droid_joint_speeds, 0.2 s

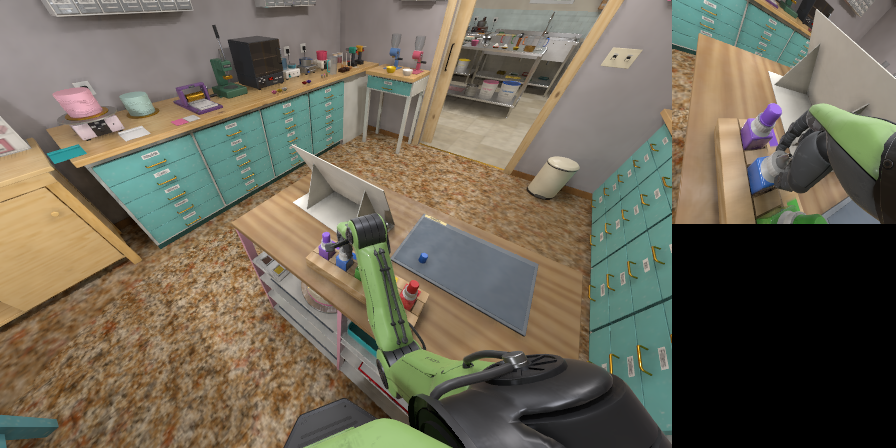R joints 16 3 119 -98 5, 520 -175 119, 0 0 -100, 100 -9 0, 14, tips 8 25 125, 22 64 126, 7 45 69, -11 41 62. Torso joints 749. Base. Head -17 46. Camera 127 -24 666, 66 -21 -72, -30 -95 0

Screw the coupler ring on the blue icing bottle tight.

[0.00, 0.00, 0.00, 0.00, 0.00, 0.99, 0.013, 0.003, -0.004, -0.006, 0.001, 0.000, 0.000, 0.000, 0.000, 0.000, 0.000, 0.000, 0.000, 0.000, 0.000, 0.00, 0.00, 0.00]
